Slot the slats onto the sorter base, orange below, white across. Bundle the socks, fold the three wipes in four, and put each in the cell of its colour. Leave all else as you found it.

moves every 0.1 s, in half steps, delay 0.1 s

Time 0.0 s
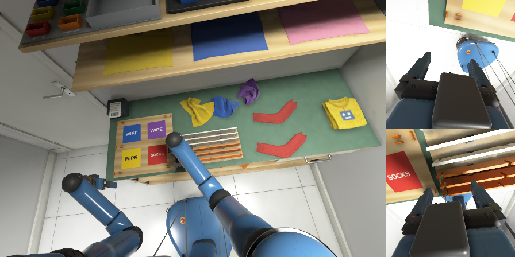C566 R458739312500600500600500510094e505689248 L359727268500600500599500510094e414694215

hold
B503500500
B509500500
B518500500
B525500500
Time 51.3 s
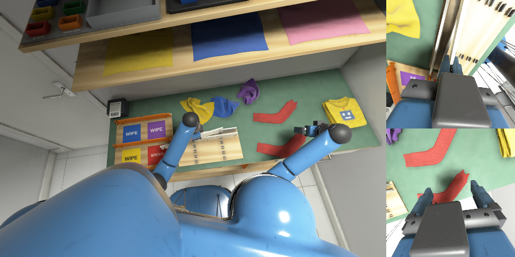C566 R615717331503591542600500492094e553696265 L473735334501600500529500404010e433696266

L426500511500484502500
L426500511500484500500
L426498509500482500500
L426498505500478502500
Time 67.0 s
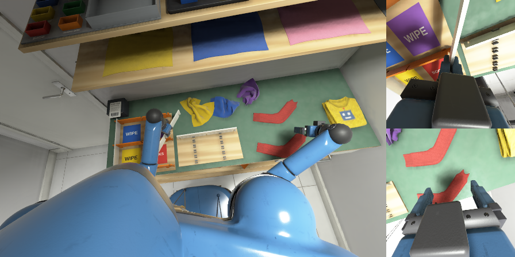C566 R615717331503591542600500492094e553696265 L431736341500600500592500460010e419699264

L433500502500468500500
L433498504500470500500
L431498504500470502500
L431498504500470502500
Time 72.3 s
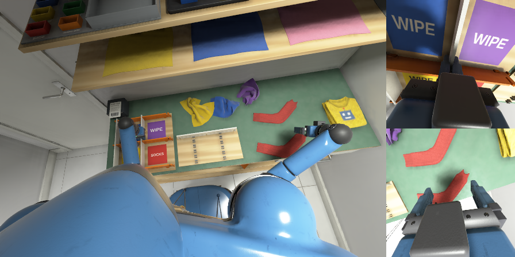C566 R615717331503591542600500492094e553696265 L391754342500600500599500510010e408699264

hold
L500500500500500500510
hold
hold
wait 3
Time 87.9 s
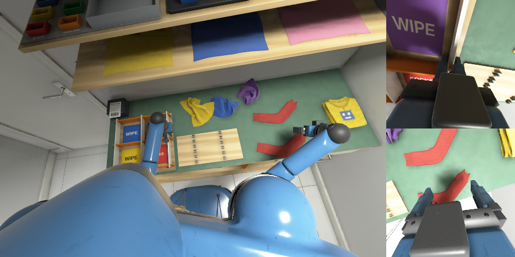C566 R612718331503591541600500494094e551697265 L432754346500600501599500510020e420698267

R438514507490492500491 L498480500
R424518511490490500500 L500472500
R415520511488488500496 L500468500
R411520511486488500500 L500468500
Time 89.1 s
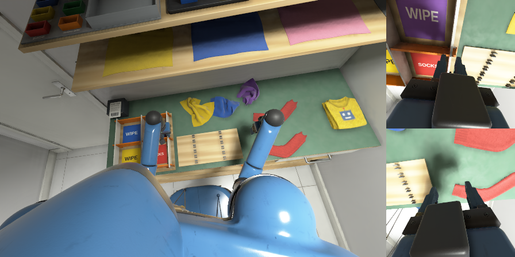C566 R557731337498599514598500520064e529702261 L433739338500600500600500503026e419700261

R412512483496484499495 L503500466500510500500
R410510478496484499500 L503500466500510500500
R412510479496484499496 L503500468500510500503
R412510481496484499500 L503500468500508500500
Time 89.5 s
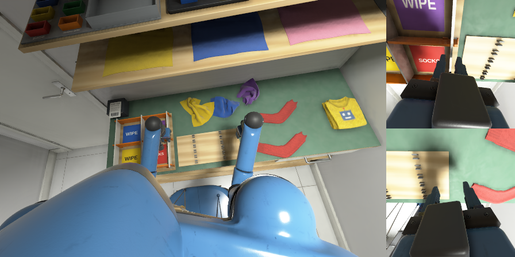C566 R534733332498600509594499533055e524704254 L433739330500600501600500494029e419702255

R412510481496484499495 L503500468500508500500
R412510479494484499500 L501500468498510500500
R412508479494484499496 L501500468498510500504
R412508481496484499500 L503500468500510500500
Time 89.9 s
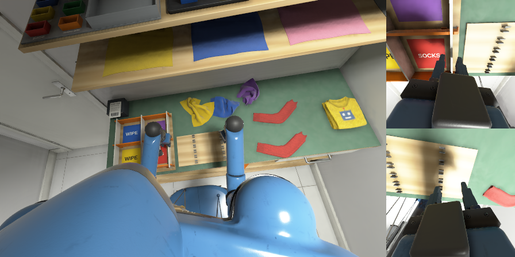C566 R517735328499600506590498543046e522704250 L434739324500600500599500488033e418703249

R412510481496482499495 L503498468500508500500
R410510480496482499500 L501500468500508500500
R412510481496484499497 L501500468500510500503
R422508482496486501500 L502500472500508500500
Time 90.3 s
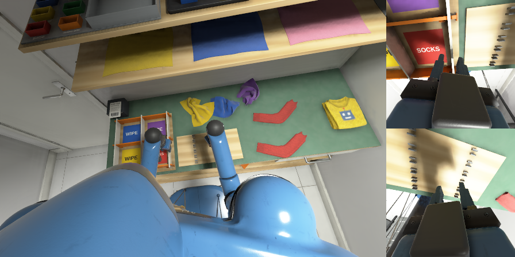C566 R498738324500600503584498555038e520704250 L434739317500600500598500481036e417704242

R433506486496488501500 L502500476500506500500
R449506490496490499500 L501500482500506500500
R465504493498494500500 L502500488
R482502497500498502500 L501500494
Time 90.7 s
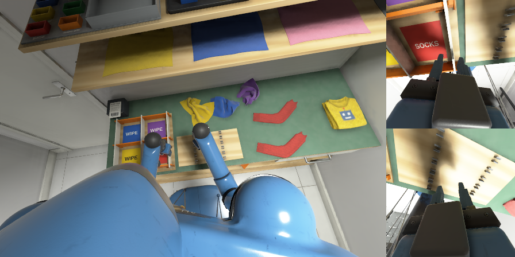C566 R486739321501600500579499561038e518704252 L434739313500600501597500477036e416704238

R494500499500498502497
hold
hold
R500500500500500500497
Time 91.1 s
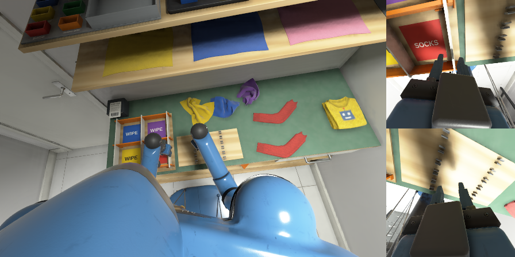C566 R485739321500600500579500561036e518704252 L434739312500600501597500477036e416704238

hold
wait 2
B500499500
B500495500
B500488500
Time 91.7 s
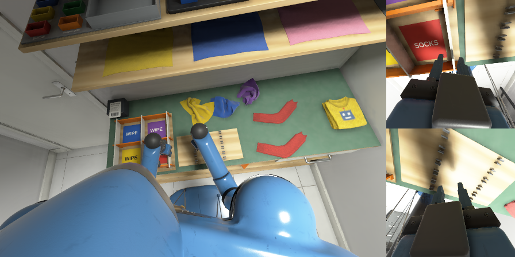C566 R486739321500600500579500561035e519704252 L435739312500600500597500477036e417704238

B500482500
B500477500
B500471500
B500466500
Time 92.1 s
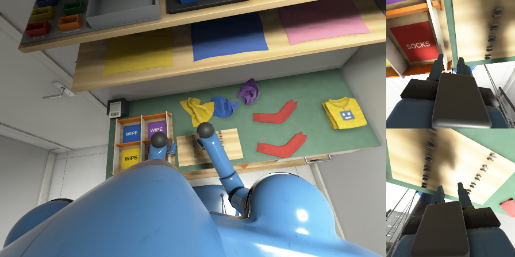C566 R496739322500600500579500561035e529704253 L445739313500600500597500477036e427704239

B500461500
B500457500
B500453501
B500450501
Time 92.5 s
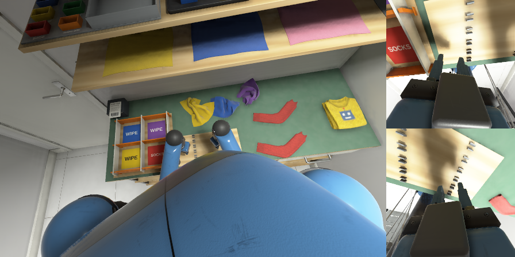C566 R517739324500600500579500562035e548704255 L466739315500600500597500477036e445704241

B500446500
B500443500
B500441500
B500439500
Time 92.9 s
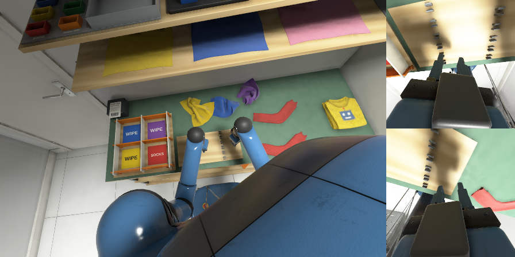C566 R543739327500600500579500562035e573704257 L492739318500600500597500477036e470704243

B500438500
B500438500
B500438500
B500439501
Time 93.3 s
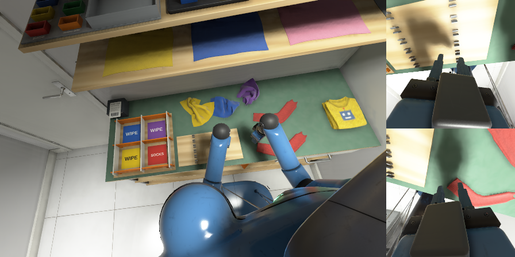C566 R567739329500600500579500562035e600704260 L516739320500600500597500477036e498704246

B500441501
B500443500
B500445500
B500448500
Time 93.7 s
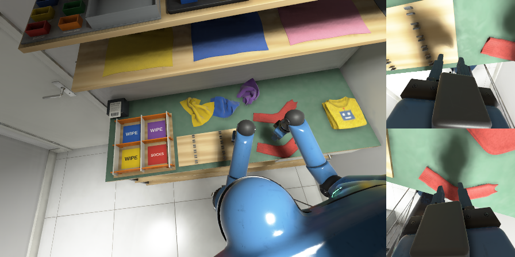C566 R595739332500600500579500562035e626704263 L545739323500600500597500477036e523704248

B500452500
B500455500
B500459500
B500465500
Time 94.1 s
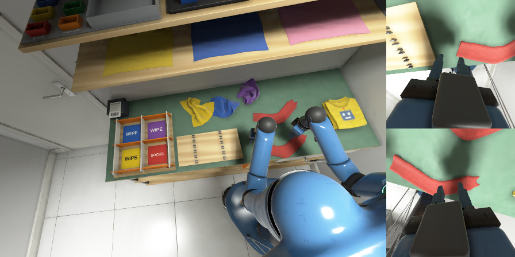C566 R615739334500600500579500562035e646704265 L564739325500600500597500477036e543704250

B500470500
B500475500
B500480501
B500486501
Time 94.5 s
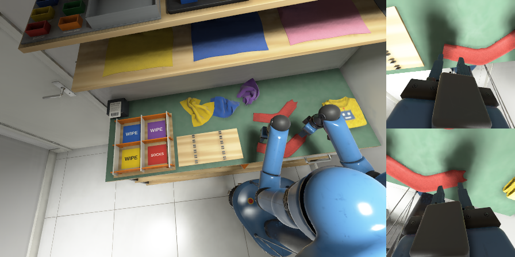C566 R625739335500600500579500562035e657704266 L574739326500600500597500478036e555704252

B500492500
hold
hold
hold
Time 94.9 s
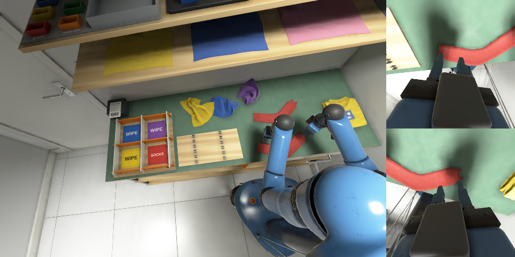C566 R626739335500600500579500562035e659704266 L575739326500600500597500478036e557704252

hold
hold
hold
hold
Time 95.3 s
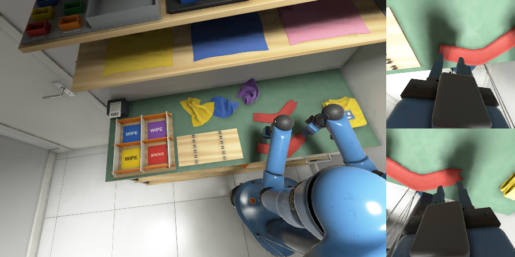C566 R626739335500600500579500562035e659704266 L575739326500600500597500478036e557704252

hold
hold
hold
hold
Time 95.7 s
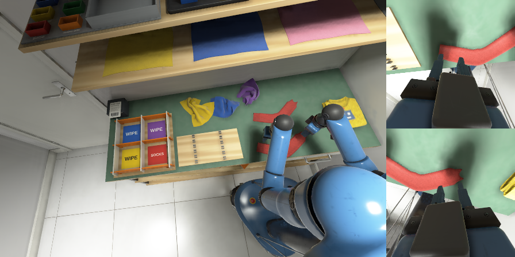C566 R626739335500600500579500562035e659704266 L575739326500600500597500478036e557704252

hold
hold
hold
R498508498 L499508496
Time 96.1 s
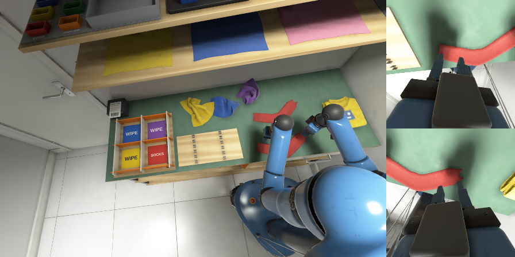C566 R626739335500600500579500562035e659704266 L575739326500600501597500478036e557704252

R495518493 L500518490
R491532491 L500530484500502500500
R492540489500498500500 L499538480
R492544489 L499542480500502500500
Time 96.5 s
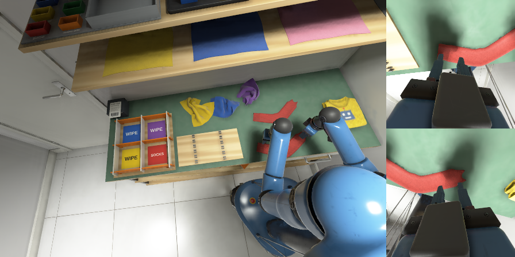C566 R624747333500600500578500562035e660704264 L575747322500600500597500477036e556704247

R492546489 L499544482500502500500
R495546493 L500546488500502500500
R498544498 L501546496
R500536500 L500536500
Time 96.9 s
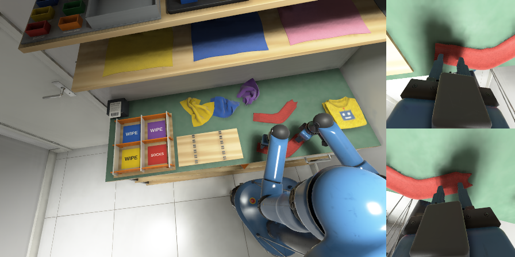C566 R623756332500600500578500562035e661704262 L575756321500600500597500475036e555704243

R500524500 L500524500
R500512500 L500512500
hold
L500500498
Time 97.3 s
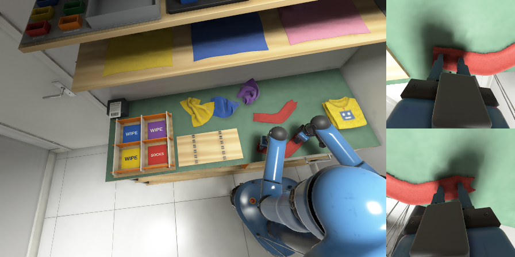C566 R623759332500600500578500562035e661704262 L575759321500600500597500475036e555704243

hold
R500500500
R500502500 L500502500
R500506500 L500504500
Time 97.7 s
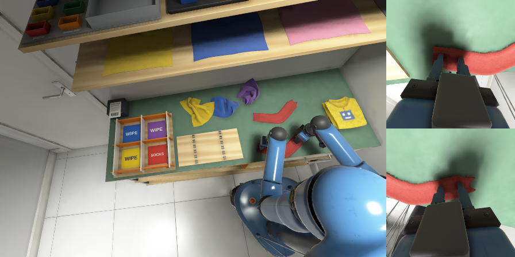C566 R623760332500600500578500562035e661704262 L575760320500600500597500475036e555704243

R500508498 L500504500
R500508498 L500504500
hold
R500508500500500500493 L500504500498500500492
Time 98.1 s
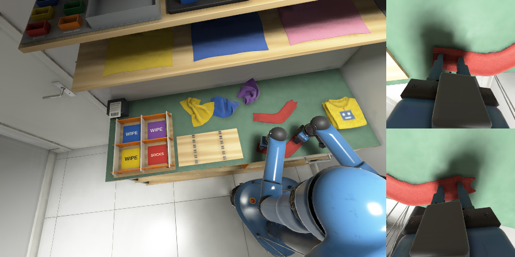C566 R623760332500600501578500562035e661704262 L575760320500600500597500475036e555704243

hold
L500504500500500500500
hold
R500506498
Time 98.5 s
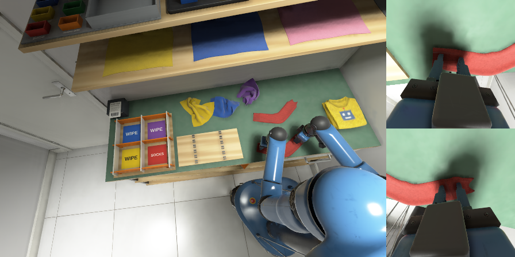C566 R623760332500600501578500562029e661704262 L575760320500600501597500475029e555704243

hold
R502506500498500500492 L500504500498500500492
hold
L498504500500500500500
